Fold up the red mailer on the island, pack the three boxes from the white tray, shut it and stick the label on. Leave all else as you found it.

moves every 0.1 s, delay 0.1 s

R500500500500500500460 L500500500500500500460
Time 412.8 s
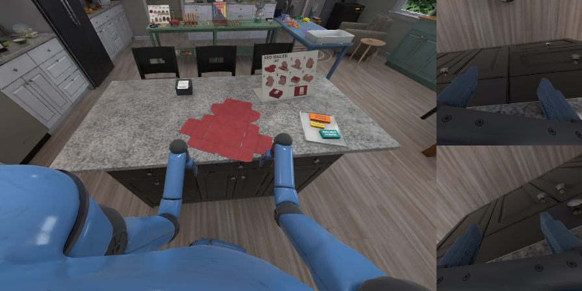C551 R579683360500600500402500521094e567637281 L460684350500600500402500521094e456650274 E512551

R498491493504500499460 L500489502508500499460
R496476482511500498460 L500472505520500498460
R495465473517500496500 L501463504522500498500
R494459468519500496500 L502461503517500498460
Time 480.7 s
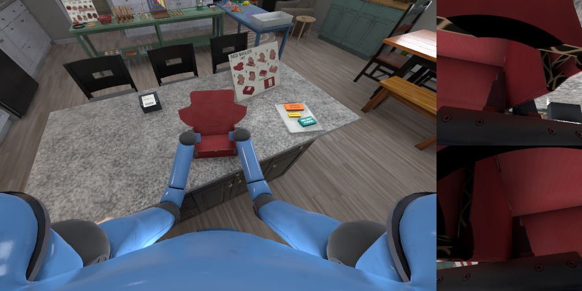C555 R530676396495577564400501492014e550643283 L467673390495576565400501491015e456646276 E500555

L498508504499499502492
L497507504499499502493
L497505504
L497503504
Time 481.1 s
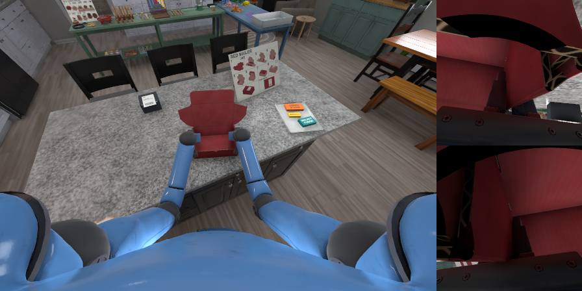C555 R530676396495577564400500492014e550643283 L467673390494576564400500491014e456646276 E500555

L497502504
L497501504
hold
hold
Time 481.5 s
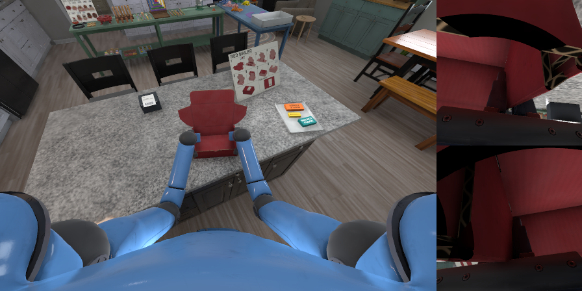C555 R530676396495577564400500492014e550643282 L467673389494576564400500491014e456646276 E500555

hold
hold
L497505503500499500507
L497510503
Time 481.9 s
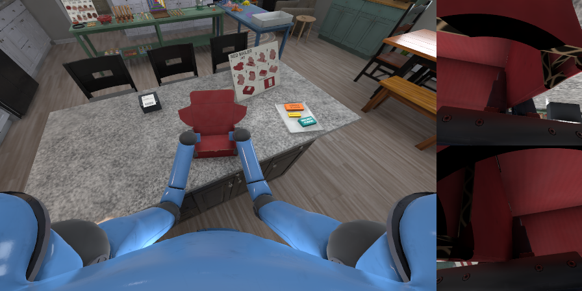C555 R530676396495577564400500492014e550643282 L467674389494577564400500491014e456646276 E500555

L497514503
L497518503
L497522503
L497525503
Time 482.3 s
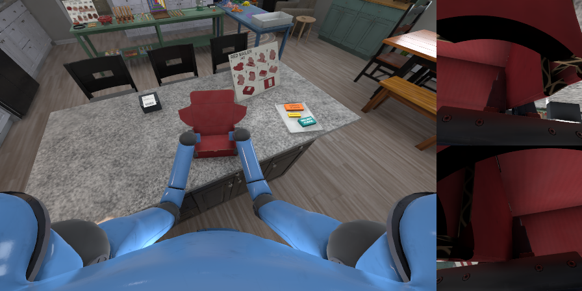C554 R530676397495577564400500492014e550643284 L466674391494575566400500491015e456646276 E500555

hold
hold
hold
hold
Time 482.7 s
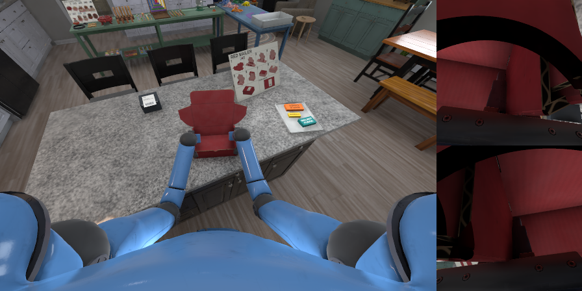C554 R530676397495577564400500492014e550643284 L466675391494576565400500491014e456646276 E500555

L497523504
L498526505
L498526505
hold
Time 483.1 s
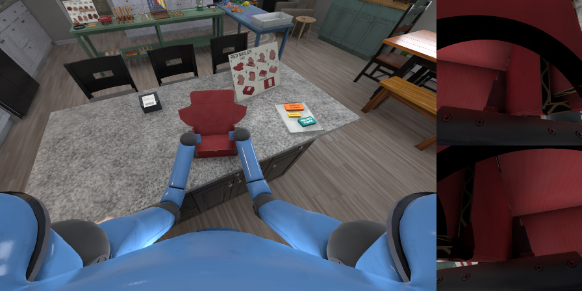C554 R530676397495577564400500492014e550643284 L467676391494576564400500491015e456646277 E500555

hold
hold
hold
R500504506499500500500 L500504506499500500500
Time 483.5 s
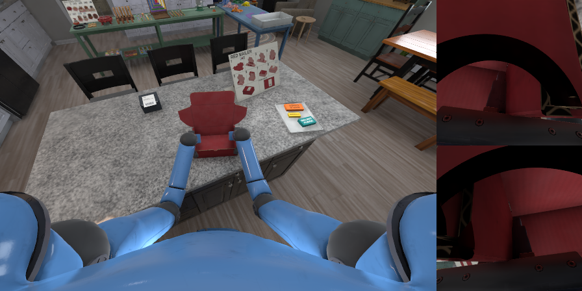C554 R530676397495577564400500492014e550643284 L467676391494576564400500491015e456646277 E500555

hold
R500504505
hold
hold
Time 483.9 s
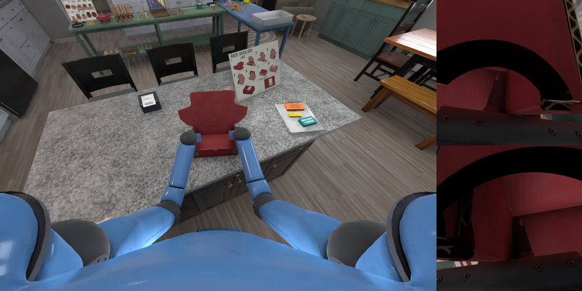C555 R530676396495577564400501492014e550643282 L467676390494577564400500491014e456646275 E500555

hold
R500500501500500500500 L500500501500500500500
hold
hold
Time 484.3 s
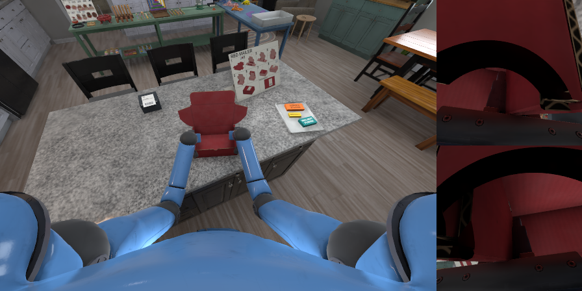C555 R530676396495577564400501492014e550643282 L467676390494577564400500491014e456645275 E500555

hold
hold
R500500499500500500520 L500500499500500500520
hold
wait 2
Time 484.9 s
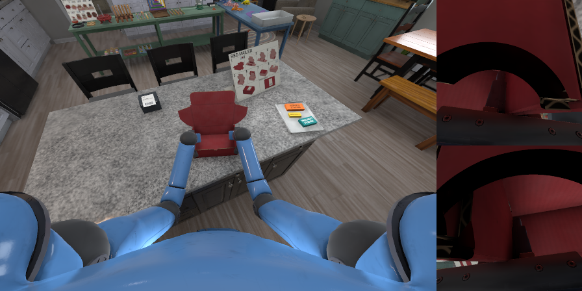C555 R530676396495577564400500492014e550643282 L467676390494577564400500491023e456645275 E500555

hold
R500502500
R500501500
R500491498501500500500 L499493499
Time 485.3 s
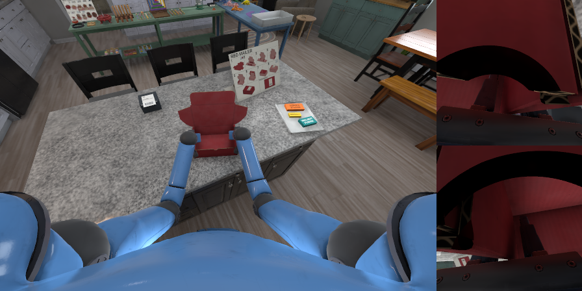C555 R530675397495577564400500492034e550643282 L467676390494577563400500491034e456645276 E500555

R501478494 L498483498
R503469490499500500500 L499469494500500500500
R504464485497500500500 L499460489498501500500
R505465480495500499500 L499460481495501500500
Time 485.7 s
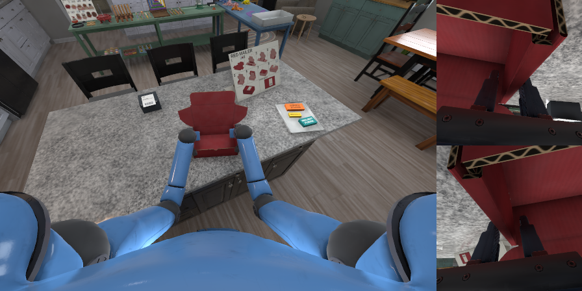C555 R530667394495577564400500492034e551643281 L466668388494577563400500491034e456645275 E500555

R508471476493501499540 L496465473493499500500
R523484476494509501540 L483477472495496499500
R541497478497519502540 L467489475498494499500
R553505477497526502540 L455495473499492500500
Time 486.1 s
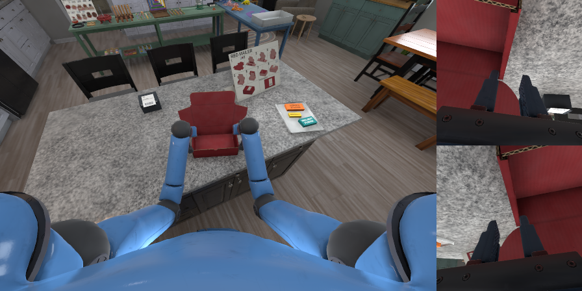C555 R536655384498582558400500497034e551643281 L463654378494582557401500490034e456645276 E500555

R560506474497530503539 L448494469499490500500
R563507472497532503500 L446494468499489500500
R563507471497532502500 L446495468499489500500
R562507471497531502500 L446495468499489500500
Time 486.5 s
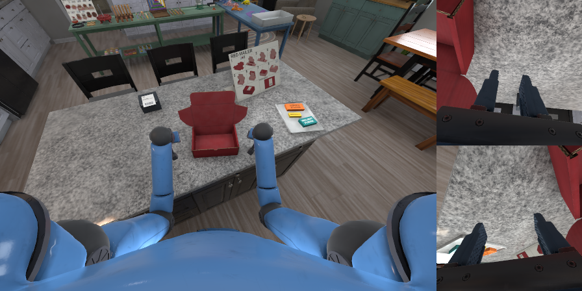C555 R561657373518584551408496539078e556646274 L442651366487583555403501476034e451648268 E500555

R562507471498531503500 L445494468499489500500
R562507471497532503500 L445494468499488500500
R562506471497532502500 L446495467499488501500
R561506471497532502500 L446494467499489501500
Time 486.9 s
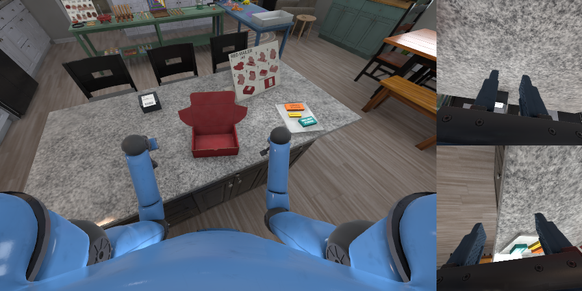C555 R588660361534587534437495577078e561647271 L418648351479583551408501460034e447649261 E500555

R561507470497532502500 L446494468499489500500
R561506470498532502500 L450495471499490500500
R559506471498531502500 L458495475500492500500
R554506472497529502500 L475497485500494501500
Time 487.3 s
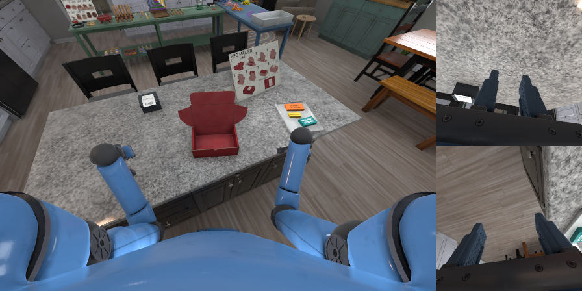C555 R618663346543590510485496599078e570645274 L393646336471584546416501446034e442649258 E500555

R547505476497525502500 L491499495
R530503485498515502500
hold
R501499500500501499500
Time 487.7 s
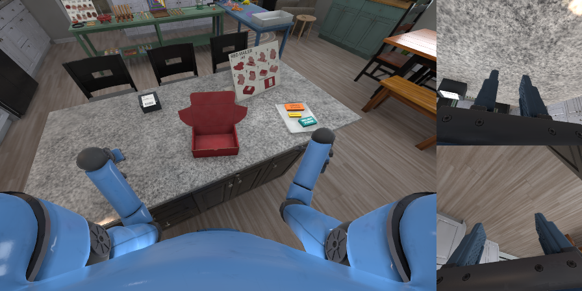C555 R634665338540591494515500599078e576643277 L389645333468584545418500442034e441649258 E500555

hold
hold
hold
hold
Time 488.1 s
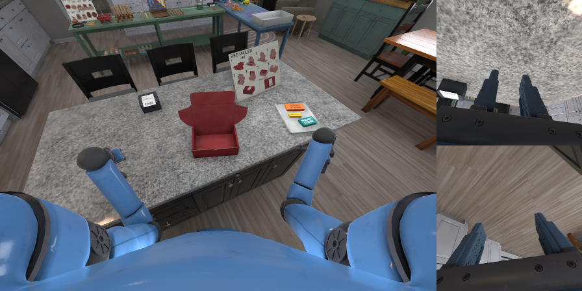C555 R634665338541591494516500599078e576643277 L389645333468584545418500442034e442649258 E500555

R501500499 L501499499
R502499498 L501498498
R501499498 L501498498
hold
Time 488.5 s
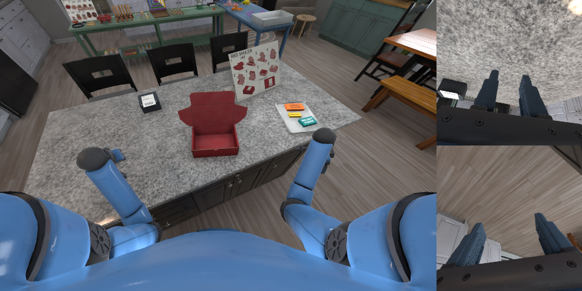C555 R634665337541591494516500599078e576643277 L389645333468583545418500442034e441649258 E500555

hold
hold
hold
B501498501
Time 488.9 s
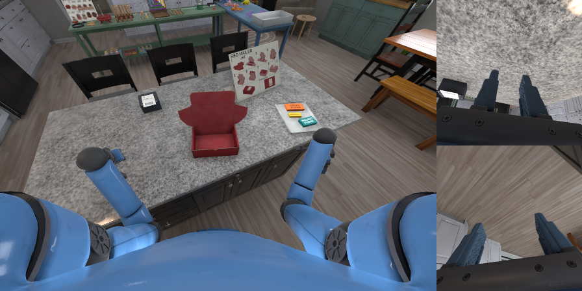C555 R634664337541591494516500599078e576643277 L389645333468584545418500442034e442649258 E500555

B502491506
B505481514
R503501500 B508471521
B510462527
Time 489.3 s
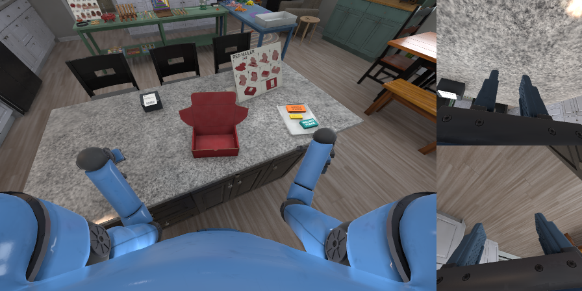C555 R635664338541591494516499599078e577643276 L390645333469584545418501442034e442649259 E500555

B512455532
B515449537
B517444542
B518440545
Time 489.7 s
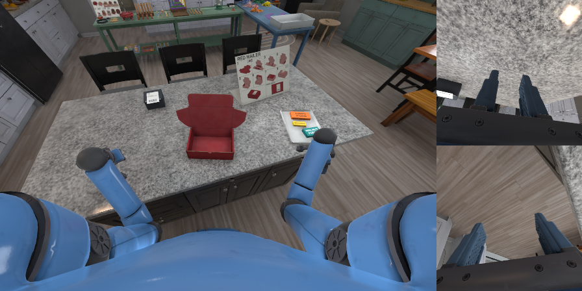C555 R635664337541591494516499599078e573644275 L389644333468583545418500442034e439649259 E500555

B518437546
B518436547
B519437547
B518439545
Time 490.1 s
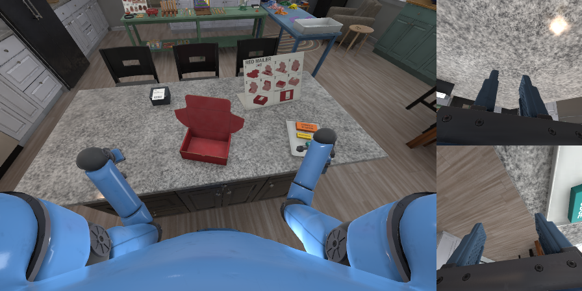C555 R635664337541591494516500599078e573643275 L389645333468584545418500442034e439649259 E500555

B517442542
B515447539
B513454535
B511462529
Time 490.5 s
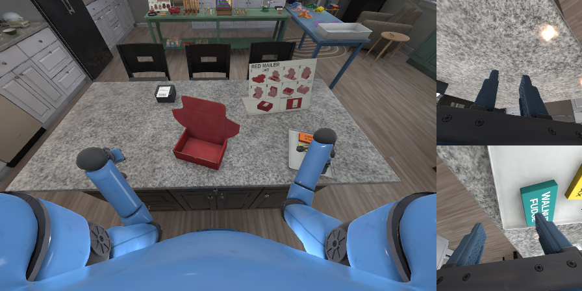C555 R634665337540591494516500599078e573643275 L389644333468583545418500442034e438649258 E500555

R497498499500500500500 B509469523
B506478516
B503488509
hold
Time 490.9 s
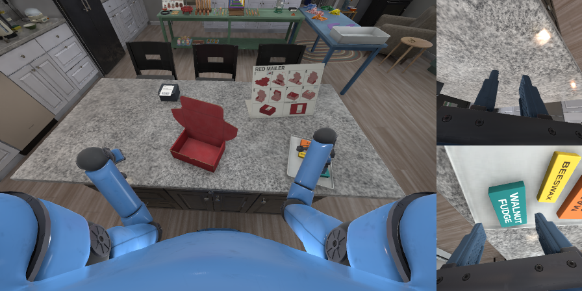C555 R634665337540591494516500599078e575643276 L388644333468583545418500442034e440649258 E500555

hold
R499511499500500500497 B500500500
R503525499500501500500
R507530499
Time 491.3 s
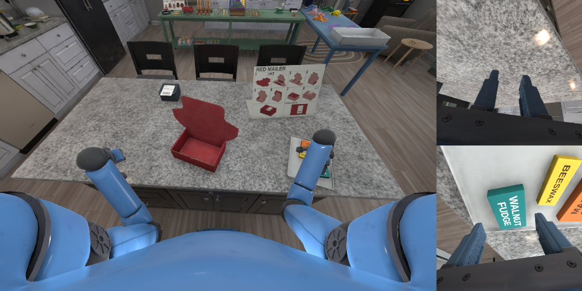C555 R636668337540591493516500599078e577644277 L389645333469584545418500442034e443649259 E500555

R509527500
R509524499
R508519498
R504510498
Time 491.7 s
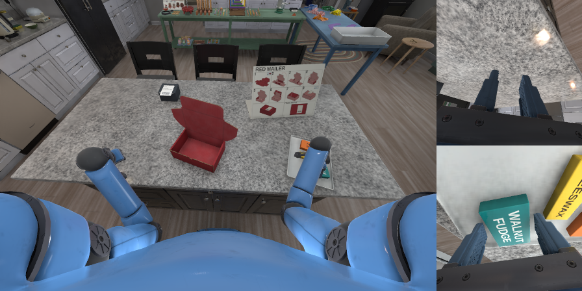C555 R638680337540591493517500599075e575644274 L389644333468584545418500442034e441649258 E500555

hold
hold
R500500500500500500497
hold
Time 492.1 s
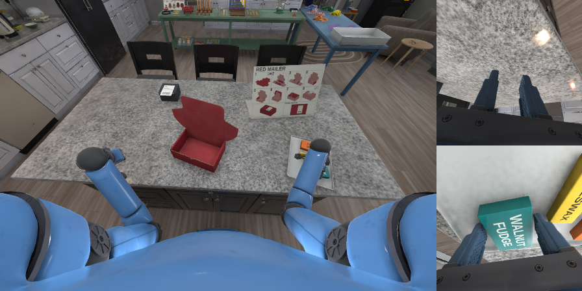C555 R639681337540591493517500599075e576645273 L389645333468584545418500442034e442649258 E500555

hold
R500499500
R500499500500500500497
hold
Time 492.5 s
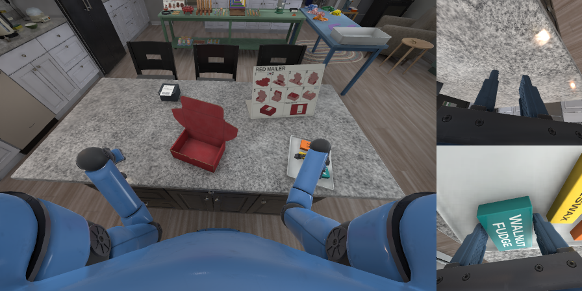C555 R639682337540591493517500599069e575645273 L389644333468584545418500442034e441649258 E500555

R500499500500500500497
hold
R500500500500500500497
hold
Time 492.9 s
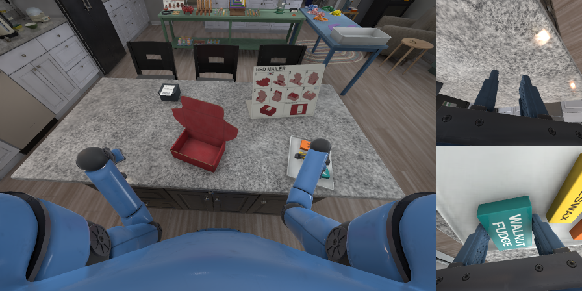C555 R639681337540591493517500599064e576645274 L389645333468584545418500442034e442649258 E500555

R500500500500500500497
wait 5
R499500499
hold
hold
hold
R499481500501500499500
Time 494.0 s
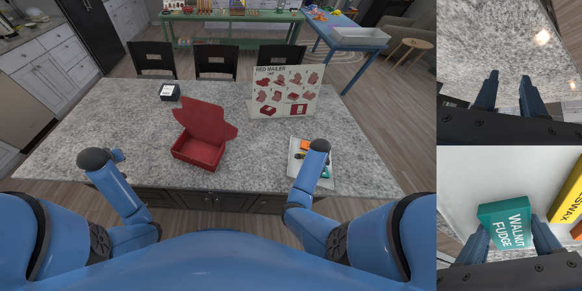C555 R639681336540591493517500599063e576645273 L389645333468584545418500442034e442649258 E500555

R497463500
R490461498502497498500
R480469495504494497500
R465474491505491496500
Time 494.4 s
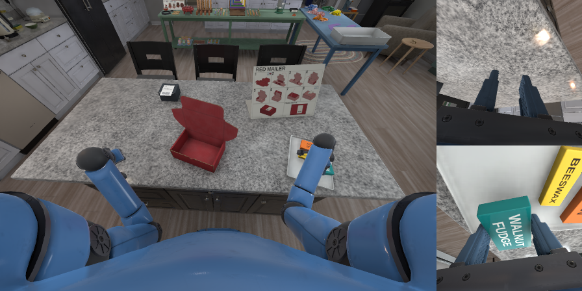C555 R636668336543590497513497599063e573645272 L389645333468584545418500442034e441649258 E500555

R452475489506488494500
R445476487507486494500
R442476487508486495500
R440479491507485496500
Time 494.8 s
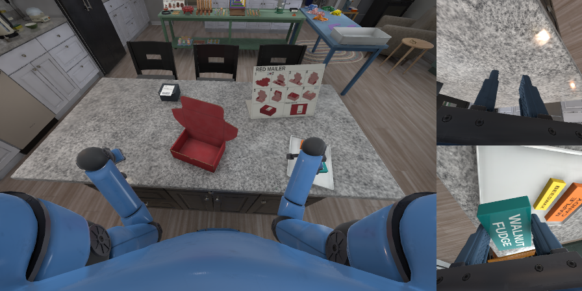C555 R618658332548587512497488599063e565649261 L389645333468584545418500442034e442649258 E500555

R438483495506484497500
R436488502505483499500
R434492507504483500500
R433495509503483501500
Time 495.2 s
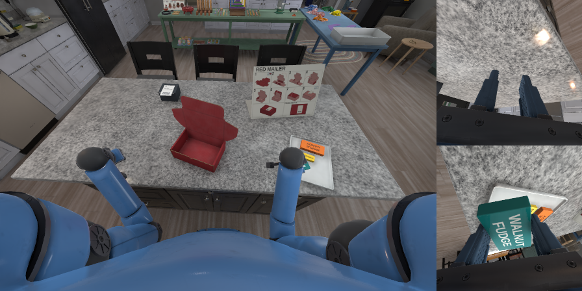C555 R590650330547582532472479594063e559651248 L389645333468584545418500442034e442649258 E500555

R432495510503483501500
R432495510503482502500
R431495510503482502500
R431495510503483502500
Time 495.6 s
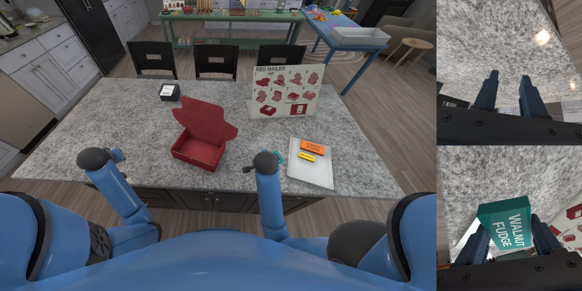C555 R561648333536581547450474582063e558651246 L389645333468584545418500442034e442649258 E500555

R431495510503482503500
R431498512500482502500
R432501514496483500500
R435506520494483498500
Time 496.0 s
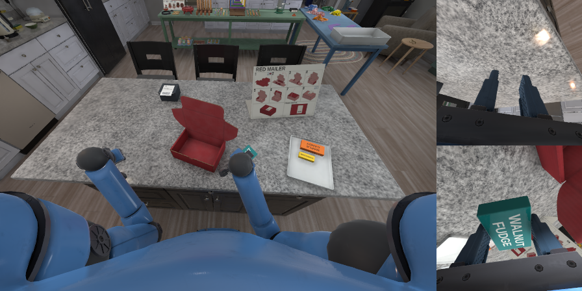C555 R531646338520580557431471566063e553650253 L389644333468584545418500442034e441649258 E500555

R437511525493484496500
R439514527490484494500
R441515527487484492500
R448514524487486492500
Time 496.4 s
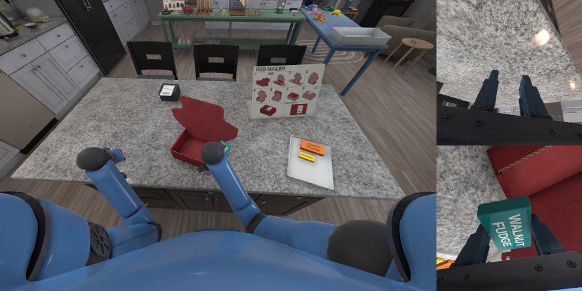C555 R501651349512586549413485548063e535643272 L389645333468584545418500442034e442649258 E500555

R457511519488488492500
R475506511492493495500
R491501504
hold
